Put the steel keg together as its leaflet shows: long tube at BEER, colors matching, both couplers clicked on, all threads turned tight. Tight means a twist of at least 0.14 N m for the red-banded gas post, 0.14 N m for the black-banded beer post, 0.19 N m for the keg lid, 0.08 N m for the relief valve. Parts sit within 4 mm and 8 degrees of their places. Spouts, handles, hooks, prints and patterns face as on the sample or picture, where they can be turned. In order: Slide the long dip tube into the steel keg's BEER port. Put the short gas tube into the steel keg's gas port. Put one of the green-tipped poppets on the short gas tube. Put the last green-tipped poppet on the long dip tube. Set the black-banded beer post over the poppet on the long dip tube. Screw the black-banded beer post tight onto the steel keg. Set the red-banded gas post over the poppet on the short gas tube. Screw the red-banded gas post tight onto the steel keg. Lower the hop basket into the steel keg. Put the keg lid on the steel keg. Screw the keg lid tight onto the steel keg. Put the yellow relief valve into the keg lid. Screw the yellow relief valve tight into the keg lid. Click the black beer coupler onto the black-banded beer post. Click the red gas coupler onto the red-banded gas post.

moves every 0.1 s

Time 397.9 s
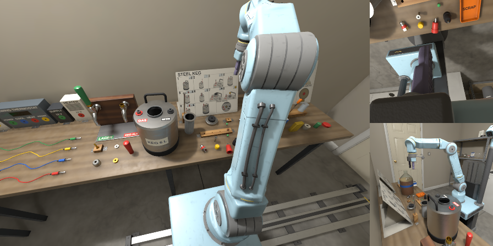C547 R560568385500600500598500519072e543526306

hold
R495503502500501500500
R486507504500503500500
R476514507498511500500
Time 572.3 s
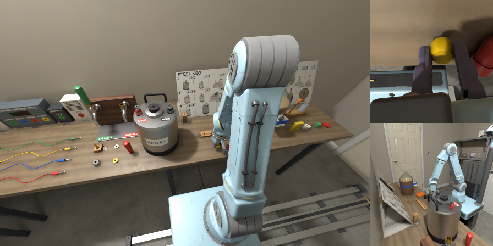C547 R544651345500600500593500536023e539527308

R492458499500487500500
R487452499500477500500
R482452499500467500500
R479455499500461500500
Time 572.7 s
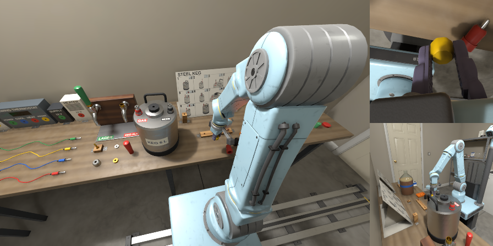C548 R539631344500600501576499565023e540520288

R476459500500459500500
R473461501499459500500
R471463501499458500500
R469465501500458500500
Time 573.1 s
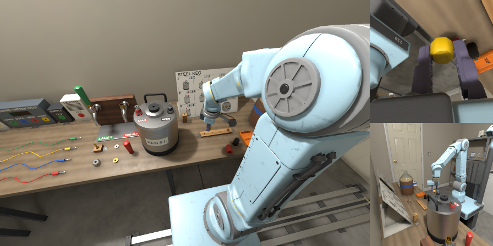C547 R528613344500600500523500597023e541518277

R467467503500458500500
R465469504500458500500
R464471505499458500500
R463473506499458500500
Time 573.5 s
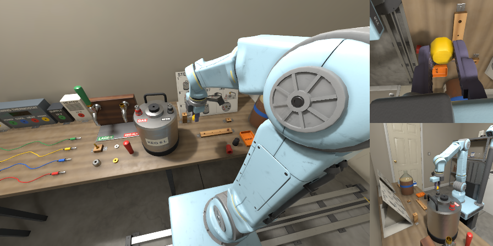C547 R512599345500600500461500592023e539518274

R461475508500458501500
R460478509500459501500
R459480510500459500500
R456484512500459500500
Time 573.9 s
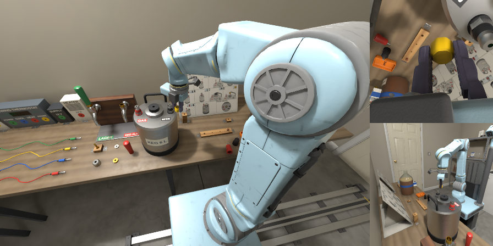C548 R495589349500600500414500550023e535519280

R455487514500461500500
R455492517499469500500
R457497518500479500500
R469503515500489500500
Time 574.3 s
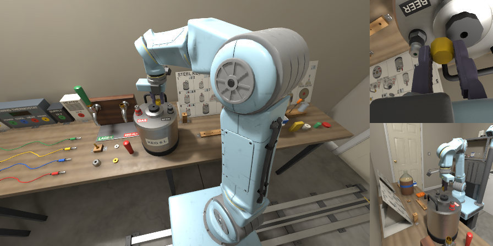C548 R475585356500600500400500506023e527522293

R481506509500495500500
R492504505
hold
R501500500
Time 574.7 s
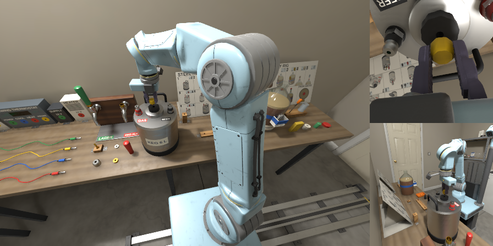C547 R470587358500600500400500501023e523524298

hold
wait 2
R500501500
R500503500
R500504500
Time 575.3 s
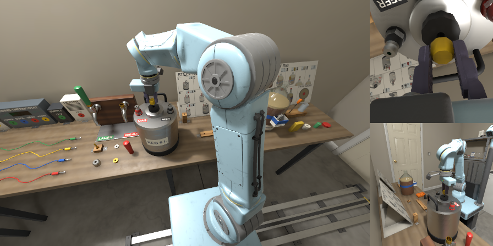C547 R470587358500600500400500501023e523524298

R500505500
R500505500
R500505500
R500504500
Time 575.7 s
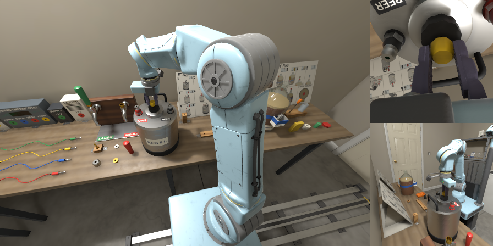C547 R470589358500600500400500502023e523524298

R500505500
R500505500
R500504500
R500503500
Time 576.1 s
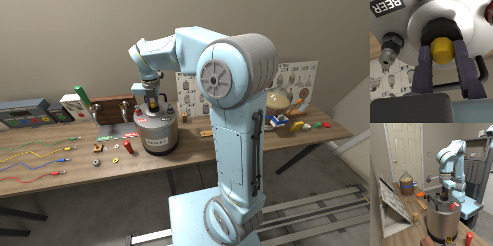C548 R470591358500600500400500501023e523525298

hold
R500500500
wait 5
R500500499500513500500
R499500497500528500500
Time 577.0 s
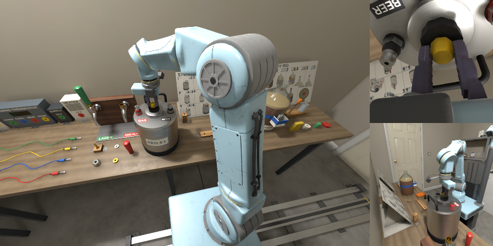C547 R470591358500600500400500509023e523525298

R499500496500540500500
R498500496501547500500
R497500496501550500500
R496500497500550500500
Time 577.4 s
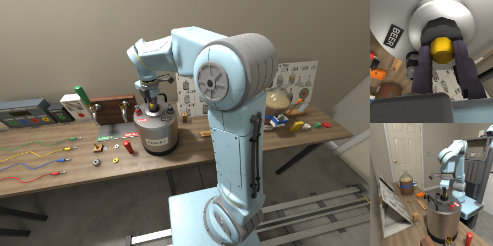C547 R469591357500600499428501569023e522524296

R496500498501550500500
R495500499501550500500
R495500500501551500500
R495500501501551500500
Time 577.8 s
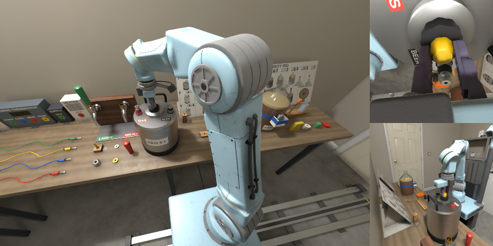C547 R467591356500600499495501600023e519524295

R495500502501551500500
R496500503501551500500
R496500503501551500500
R497500504501551500500
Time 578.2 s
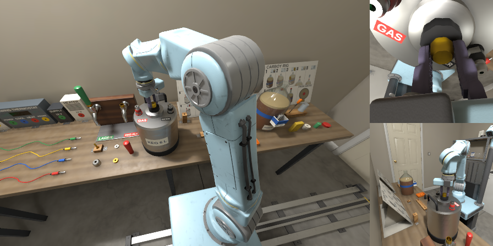C547 R465591357499600499566501575023e516525295

R498500505501552500500
R499500505501553499500e489503497
R500500506501553499500e488503497
R501500506501553500500
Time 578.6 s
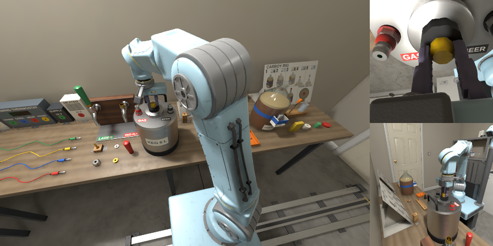C547 R464591359499600500600501505023e512526294

R502500505501553499500
R503500505500553499500
R504500504500553500500
R505500504500554500500
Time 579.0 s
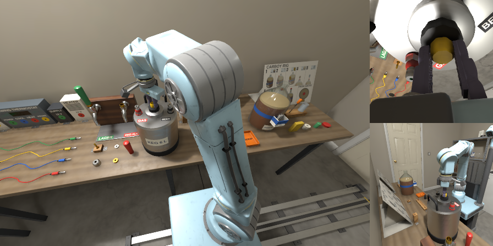C548 R465591361499600500573501432023e509527293

R506500503500555500500
R506500501500555500500
R506500500500556500500
R506500499500555500500
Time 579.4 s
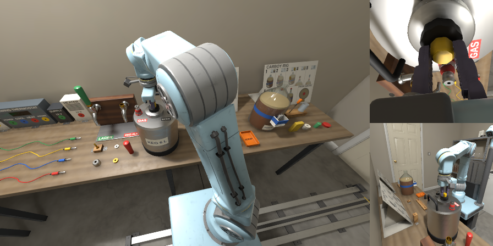C547 R468591362500600501498501400023e507527291

R506500498500555500500e490501491
R505500497500555500500
R505500496500556500500
R504500495500556500500
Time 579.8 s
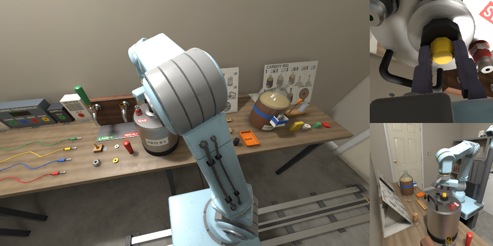C548 R470592360500600500424500435023e503528287

R502500495501550500500
R501500496500539500500e487505490
R501500497500527500510e484506491
R500500498500513500500
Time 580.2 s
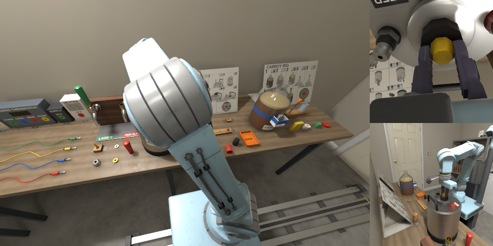C548 R470591359500600500401500490023e497530283

hold
hold
hold
hold
R501500502500487500500
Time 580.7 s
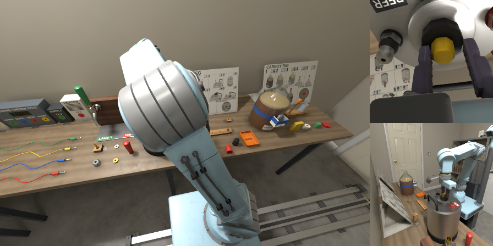C547 R470592359500600500400500493033e496530283

R502500504500472500500
R501500506500459500500
R499500506500450500500
R497500506500446500500
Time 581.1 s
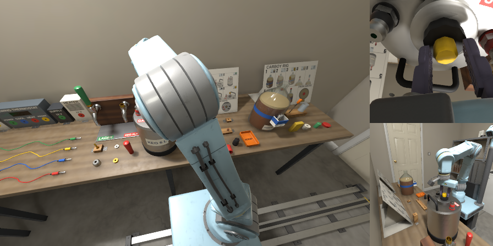C547 R470592361500600500420500440033e501528286

R495500505500445500500
R494500504500445500500
R493500503500445500500
R493500501499445500500
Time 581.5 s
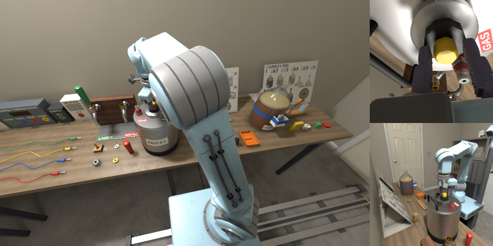C547 R468592363500600501491501400033e505528291

R492500499499446500500
R493500498500445500500
R494500497500445500500
R495500495500445500500
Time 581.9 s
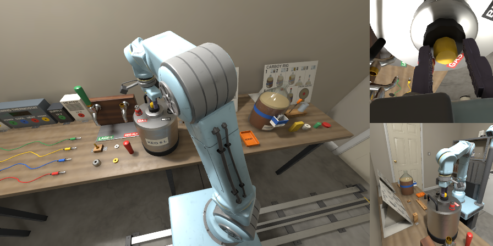C547 R465592362500600500568500427033e508527293

R495500494500445500500
R497500493500445500500
R498500493500446499500
R500500493500446499500
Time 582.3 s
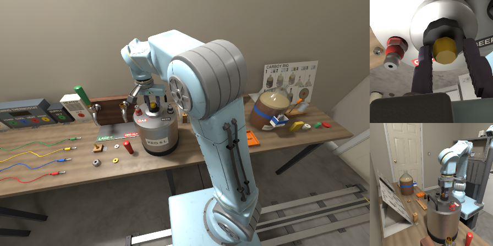C547 R464592359500600500600500501033e511526294

R501500493500447500500
R503500493500447500500
R504500494500447500500e507497497
R505500495500448500500
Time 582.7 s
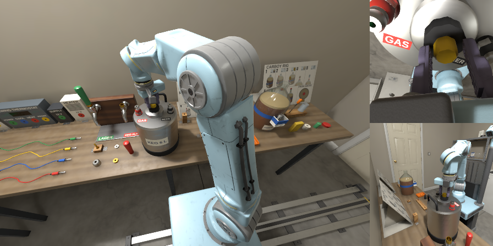C547 R465592356500600500569500572033e515525294

R506500496500449500500
R506500498500450500500
R506500499500450500500
R507500500500450500500
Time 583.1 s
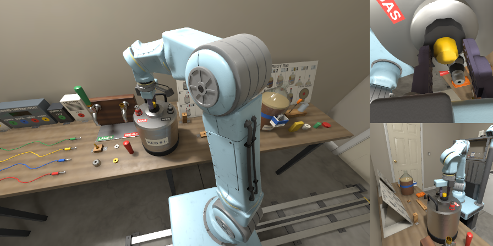C547 R467592355500600500500500600033e519524294

R507499501500451500500
R506500502500451500500
R505500503500450500500
R505500505500449499500
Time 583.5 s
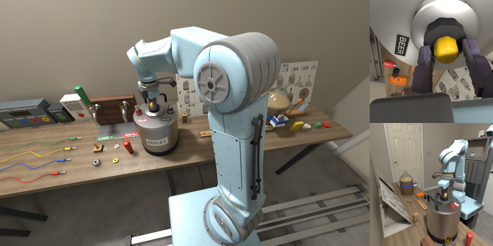C547 R470592356500600500432500573033e522524295

R504500506500450499500
R503500506499450500500
R500500505499457500500
R497500504500467500467
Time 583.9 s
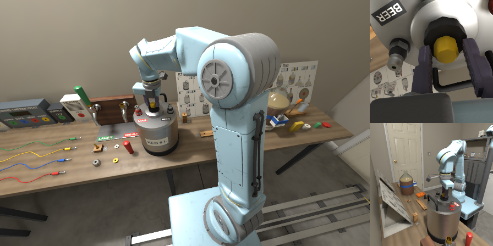C548 R471592358501600500400501510033e523524298

R497500502500481500500
hold
hold
hold
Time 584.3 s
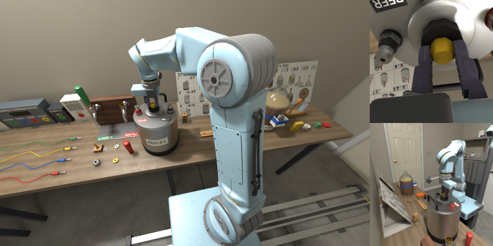C547 R470592359501600500400500493023e523525299

hold
hold
hold
R500500499500513500500
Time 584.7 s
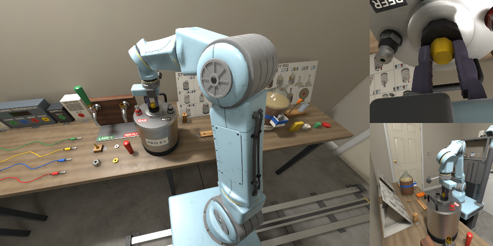C547 R470592359500600500400500493023e523525299

R500500498500527500500
R499500497500538500500
R498500496500545500500
R497500496501549500500
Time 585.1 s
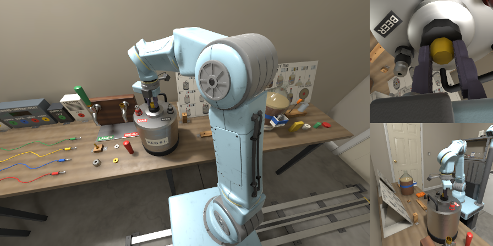C547 R470592357500600499411501545023e522524297

R497500497501550500500e493499492
R496500498500550500500
R496500498501550500500
R496500499501550500500
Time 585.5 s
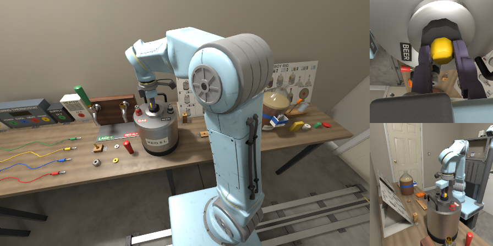C547 R468592356500600500466500594023e519524295

R496500500500550500500
R496500501501551500500
R496500502501550500500
R496500503500550500500
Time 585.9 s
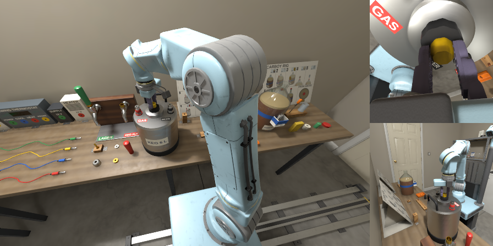C548 R466592356500600499540501592023e517525294

R497500503501551500500
R498500504501552500500
R499500504500552500500
R499500505500553499500
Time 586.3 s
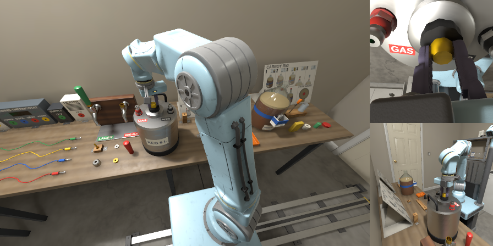C548 R465592358499600500593501537023e514526294

R500500505500553499500
R501500505500553500500e489503496
R502500504500553499500
R503500504500554499500
